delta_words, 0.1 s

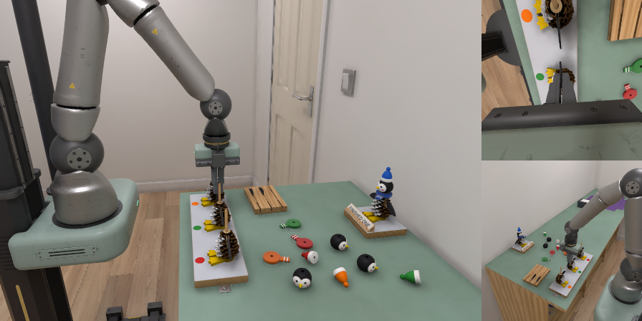R -60 371 775, 0 100 0, 99 0 17, 2. Base. Camera 485, 0 35 94, 100 0 0

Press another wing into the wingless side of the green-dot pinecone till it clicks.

R down 1 away 1 open 3 B500500500
